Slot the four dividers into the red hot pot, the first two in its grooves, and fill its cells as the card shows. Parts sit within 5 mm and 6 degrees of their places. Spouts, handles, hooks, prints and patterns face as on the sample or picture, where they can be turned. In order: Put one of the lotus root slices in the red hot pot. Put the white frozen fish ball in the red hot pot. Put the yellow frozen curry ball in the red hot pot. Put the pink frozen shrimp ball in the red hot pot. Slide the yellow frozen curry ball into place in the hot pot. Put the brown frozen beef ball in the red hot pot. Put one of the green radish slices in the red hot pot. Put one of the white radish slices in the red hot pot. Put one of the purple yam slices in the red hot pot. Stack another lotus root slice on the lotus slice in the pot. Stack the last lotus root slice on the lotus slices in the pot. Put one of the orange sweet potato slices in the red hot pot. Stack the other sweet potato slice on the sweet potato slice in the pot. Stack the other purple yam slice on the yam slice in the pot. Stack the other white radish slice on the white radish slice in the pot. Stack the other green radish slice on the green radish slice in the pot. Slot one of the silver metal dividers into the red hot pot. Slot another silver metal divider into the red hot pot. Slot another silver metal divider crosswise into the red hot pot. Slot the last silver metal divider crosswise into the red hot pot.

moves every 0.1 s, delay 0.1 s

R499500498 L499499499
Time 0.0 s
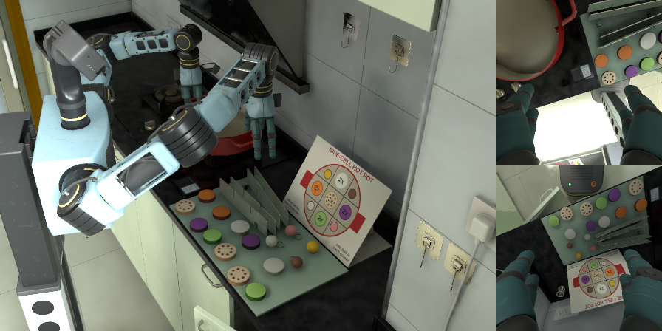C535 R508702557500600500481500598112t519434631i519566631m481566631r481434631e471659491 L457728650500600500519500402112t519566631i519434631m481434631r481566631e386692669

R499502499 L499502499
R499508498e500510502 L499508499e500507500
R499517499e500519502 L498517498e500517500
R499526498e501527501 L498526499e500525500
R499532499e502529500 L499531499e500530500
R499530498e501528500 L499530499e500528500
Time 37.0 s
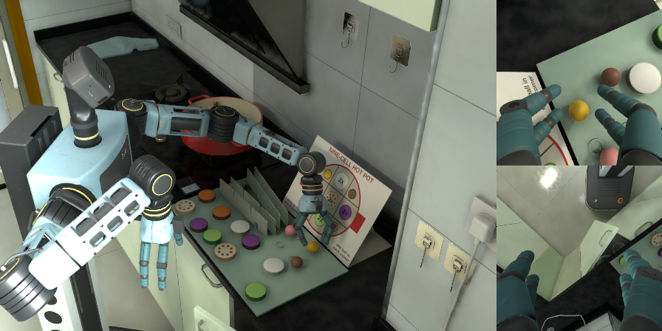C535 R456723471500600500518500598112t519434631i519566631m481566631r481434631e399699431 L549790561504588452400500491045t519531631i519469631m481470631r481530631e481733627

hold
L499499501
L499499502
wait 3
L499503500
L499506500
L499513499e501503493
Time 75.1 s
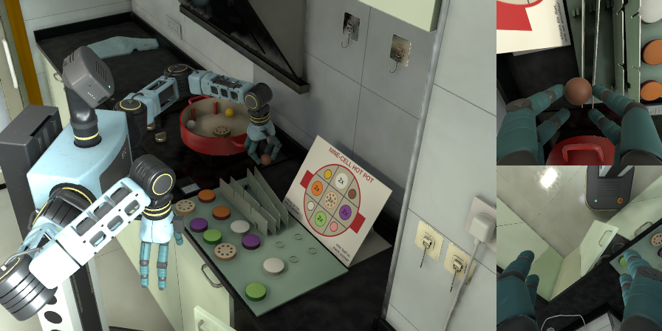C535 R456723471500600500518500598112t519434631i519566631m481566631r481434631e399699431 L512767637508600504408509461032t519523631i519474631m481479630r481521630e445720674

L482490558496477501500
L482491559496477502500
L481492560497477502500
L480494561497477502500
L480495563497478502500e475500505
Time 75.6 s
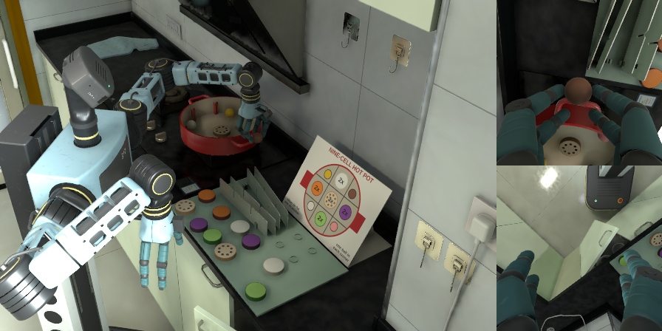C535 R456723471500600500518500598112t519434631i519566631m481566631r481434631e399699431 L505763662505600500426504432032t519523631i519474631m481479630r481521630e430718680

L480498565497478502500e479501504
L482503566497478502500e486502502
L485510565498478502500
L493520557498480503500
L500527545499482502500
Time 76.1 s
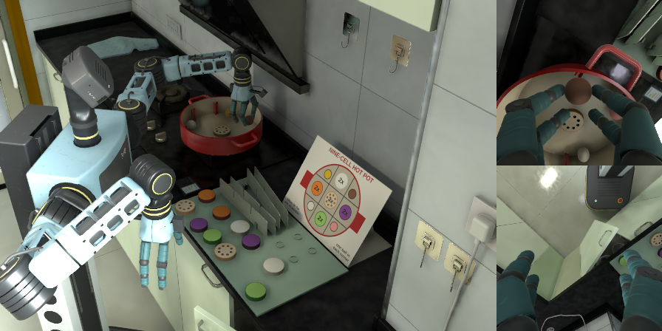C535 R456723471500600500518500598112t519434631i519566631m481566631r481434631e399699431 L497764690502600496452497412032t519523631i519474631m481479630r481521630e421718681

L505527529500487502500
L506521516501492501500
L504512506501496500500
hold
hold
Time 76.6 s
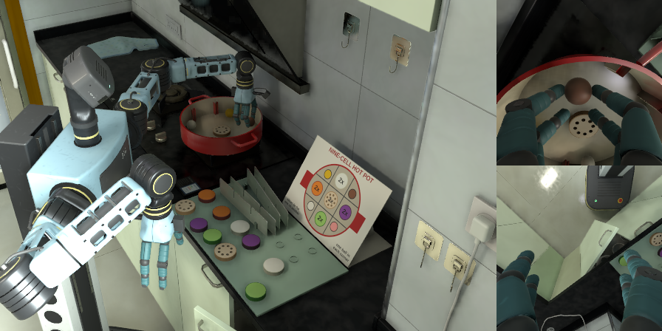C535 R456723472500600500518500598112t519434631i519566631m481566631r481434631e399699431 L499773700501600495467495406032t519523631i519474631m481479630r481521630e425718681

hold
hold
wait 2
L499499498
L499499497
hold
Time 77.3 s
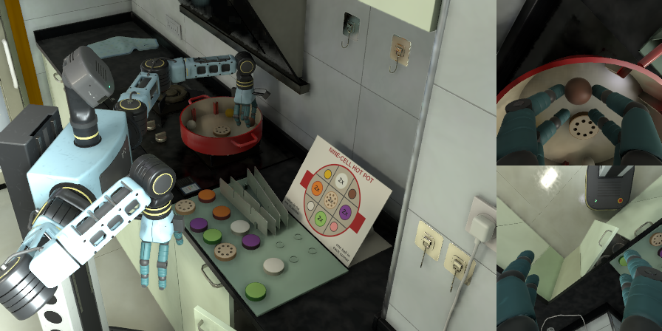C535 R456723471500600500518500598112t519434631i519566631m481566631r481434631e399699431 L499774700501600495467496406032t519523631i519474631m481479630r481521630e425718681

hold
hold
L500503499
L501508499t500498500
L502515498i500504499m500499500r500501500
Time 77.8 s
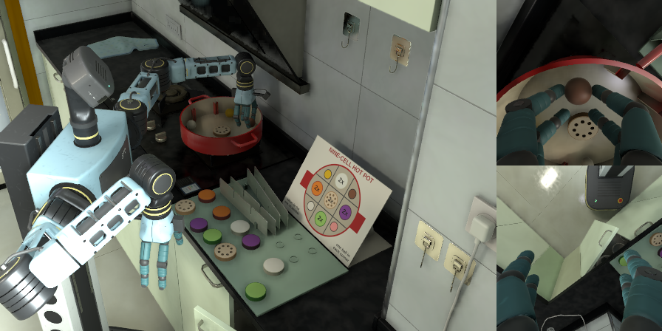C535 R456723471500600500518500598112t519434631i519566631m481566631r481434631e399699431 L499774700501600495467496406032t519523631i519474631m481479630r481521630e425718681

L503520498i500503499
L503520498
L503517498500500500500
L501512499
L500507499t500499499i500502499
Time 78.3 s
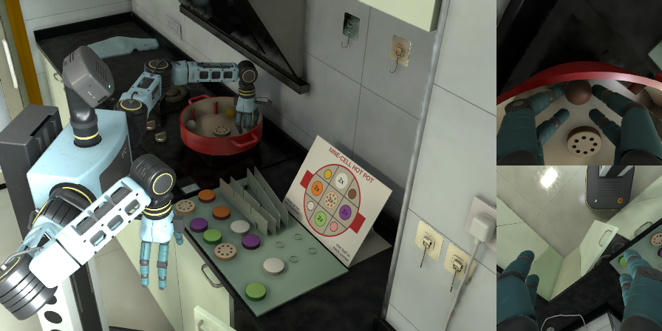C535 R456723471500600500518500598112t519434631i519566631m481566631r481434631e399699431 L501782699501600495467495406032t519523631i519474631m481478630r481522630e427719680

Lt500499500i500501500
Lt500501500i500499500m500499500r500501500
Lt500503500i500497500m500497500r500503500
Lt500504500i500496500m500496500r500504500
Lt500505500
Lt500503500i500501500m500497500r500503500
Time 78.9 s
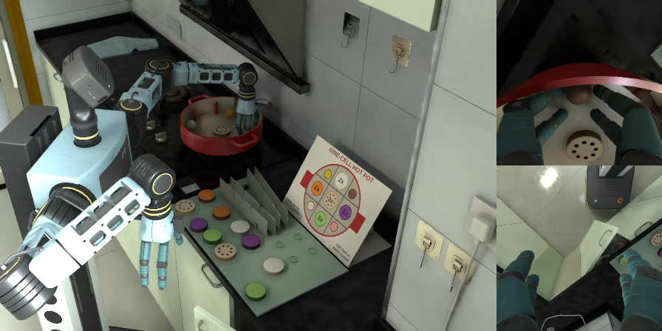C535 R456723471500600500518500598112t519434631i519566631m481566631r481434631e399699431 L501783699501600495467495406038t519526631i519472631m481476630r481524630e428719680

Lt500501500m500498501r500502501
Lm500498501r500502501
L499494500
L498487500
L496476499
L493468495
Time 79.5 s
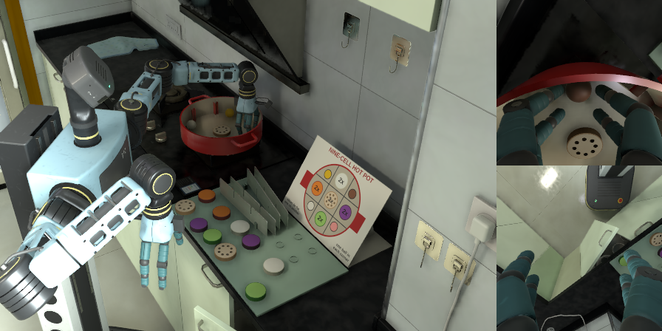C535 R456723472500600500518500598112t519434631i519566631m481566631r481434631e399699431 L501781699501600495467495406040t519528631i519472631m481472631r481528631e428719680

L488461485
L485459472500501500500t500505500i500494500m500494500r500506500
L486465456t500509500i500491500m500491500r500509500
L490473444e489500502
L496485435500501501500e497503501
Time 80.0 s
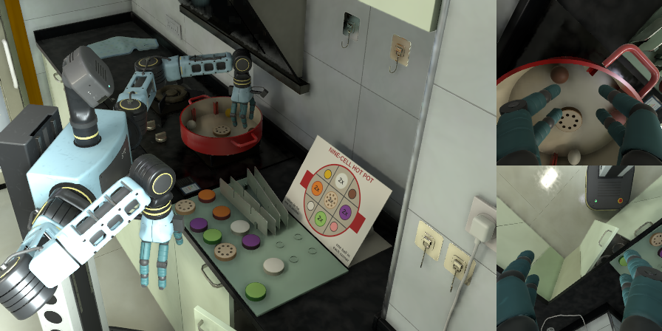C535 R455723472500600500518500598112t519434631i519566631m481566631r481434631e399699431 L497766689501600495466496406051t519534631i519467631m481467631r481533631e421717681

L500493432
L502499430
L502502430499501500500
L502504429499502500500
L503505429500502500500
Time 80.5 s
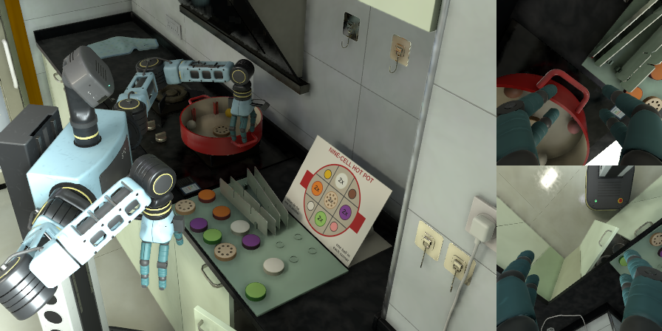C535 R456723471500600500518500598112t519434631i519566631m481566631r481434631e399699431 L497764661501600496465497406057t519537631i519464631m481464631r481536631e422718681

L503507429
L503509430
L502511430499501500500
L502512431
L502513431499502500500
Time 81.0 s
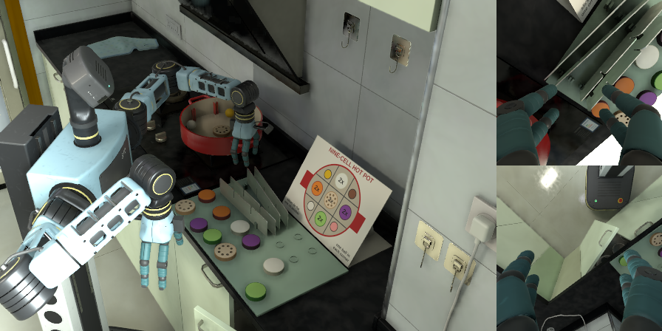C535 R456723471500600500518500598112t519434631i519566631m481566631r481434631e399699431 L499767634501600498464498407057t519537631i519464631m481464631r481536631e435719678

L503512431
L502513431500502500500e550504472
L502513431
L502513432500501500500
L503512432500501500500
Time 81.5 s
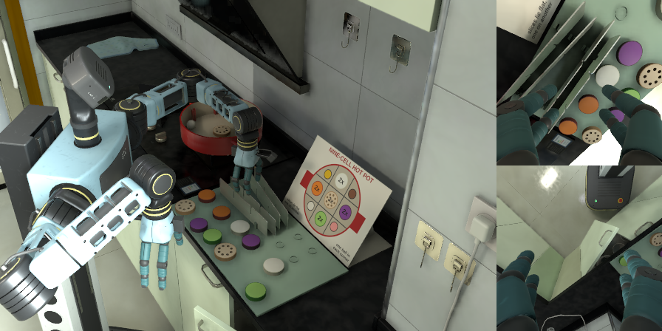C535 R456723471500600500518500598112t519434631i519566631m481566631r481434631e399700431 L501773602500600498461499408057t519537631i519464631m481464631r481536631e456721668

L503512432
L503513432
L502513432499501500500
L502513432500502499500e531506442
L502513432e526505440
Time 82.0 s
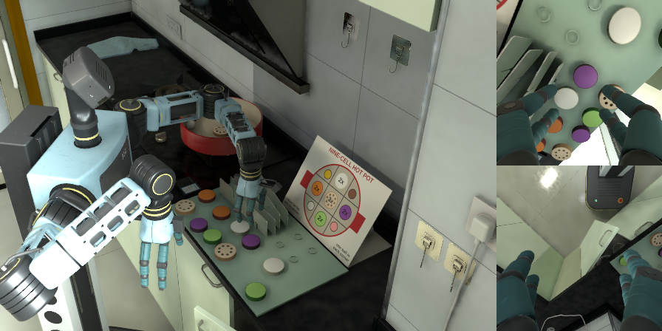C535 R456723471500600500518500598112t519434631i519566631m481566631r481434631e399700431 L503778574499600499460499408057t519537631i519464631m481464631r481536631e474724648

L502513432e521504438
L503513432499501500500
L503513432499501500500
L503514433
L502515435500501499500
